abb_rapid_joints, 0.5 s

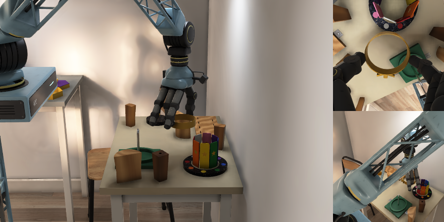R joints 38 50 63 119 116 -54 8, 620 77 953, 2 -5 -100, -59 -81 3, 86, tips 0 -58 176, 30 117 164, 0 51 178, -30 115 165. Torso joints 555. Camera 561 -1280 1462, 1 94 -34, 100 -1 -1
MoveAbsJ [38.4,50.4,62.6,119.0,116.5,-53.7,8.3], vmax, fine, tool0;
g_MoveTo 86.4;
Set_thumb [0.0,-58.3,175.7];
Set_index [30.3,116.6,163.8];
Set_middle [0.0,51.4,177.7];
Set_ring [-30.3,114.8,164.8];
Set_torso [555.0];

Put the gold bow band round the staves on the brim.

MoveAbsJ [44.3,55.5,64.8,112.7,113.8,-57.4,-21.6], vmax, fine, tool0;
g_MoveTo 84.3;
Set_thumb [0.0,-57.3,175.7];
Set_index [30.3,120.5,160.3];
Set_middle [0.0,50.4,177.7];
Set_ring [-30.3,119.9,161.0];
